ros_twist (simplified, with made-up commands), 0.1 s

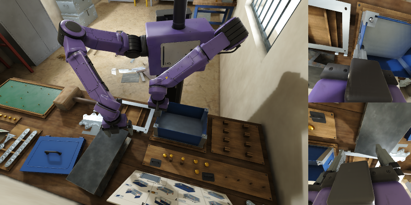R 467 -331 143, 0 0 -100, 0 -100 0, 94. L 354 -138 102, 0 0 -100, 34 94 -1, 1. Base. Camera 797 -169 765, -62 2 -78, 8 100 -4

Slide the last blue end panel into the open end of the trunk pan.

right_twist: {linear: {x: 0.137, y: 0.170, z: -0.086}, angular: {x: 0.17, y: 0.64, z: -0.52}}
right_gripper: {position: 0.056}
left_twist: {linear: {x: -0.002, y: -0.003, z: 0.014}, angular: {x: -0.02, y: -0.04, z: 0.00}}
left_gripper: {position: 0.030}
cmd_vel: {linear: {x: 0.000, y: 0.000}, angular: {z: 0.00}}
